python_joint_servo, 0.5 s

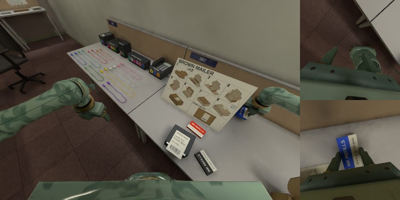R joints 62 66 -76 61 96 -65 55, 493 -604 789, 17 -14 -97, -64 -77 0, 55. L joints 51 56 -53 129 106 -123 93, 390 248 901, 9 0 -100, -18 -98 -2, 76. Torso joints 314. Base. Head 0 52. Camera 152 0 1343, 62 0 -78, 0 -100 0
right.servo_j([1.083, 1.155, -1.326, 1.063, 1.678, -1.139, 0.965])
right.gripper.move(0.055)
left.servo_j([0.894, 0.980, -0.931, 2.248, 1.850, -2.139, 1.627])
left.gripper.move(0.076)
torso.move(0.314)
base.move(0.000, 0.000, 0.000)
head.move(-0.001, 0.901)

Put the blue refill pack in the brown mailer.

right.servo_j([1.016, 1.533, -1.319, 1.517, 1.736, -1.115, 0.887])
left.servo_j([0.892, 0.981, -0.930, 2.248, 1.849, -2.137, 1.625])
